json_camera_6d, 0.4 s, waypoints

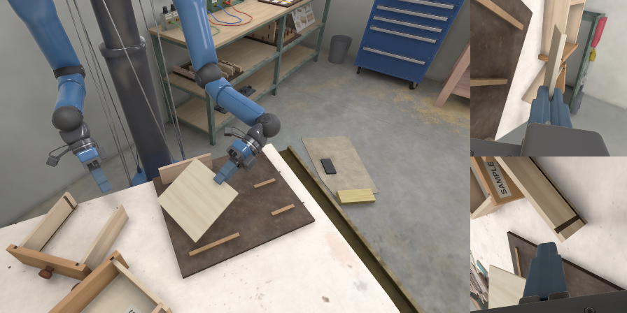R -389 94 811, 39 90 18, -47 3 88, 0. L -44 69 790, -66 74 -16, -29 -45 -84, 4. Base. Camera 1511, 0 -71 -70
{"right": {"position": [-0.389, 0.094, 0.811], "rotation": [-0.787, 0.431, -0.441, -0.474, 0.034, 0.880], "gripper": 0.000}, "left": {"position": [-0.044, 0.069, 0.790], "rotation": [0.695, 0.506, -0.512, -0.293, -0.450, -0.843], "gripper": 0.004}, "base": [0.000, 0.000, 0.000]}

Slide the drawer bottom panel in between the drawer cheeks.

{"right": {"position": [-0.392, 0.093, 0.811], "rotation": [-0.787, 0.434, -0.439, -0.471, 0.036, 0.881], "gripper": 0.000}, "left": {"position": [-0.048, 0.067, 0.789], "rotation": [0.695, 0.503, -0.513, -0.295, -0.451, -0.842], "gripper": 0.000}, "base": [-0.030, -0.064, 0.057]}
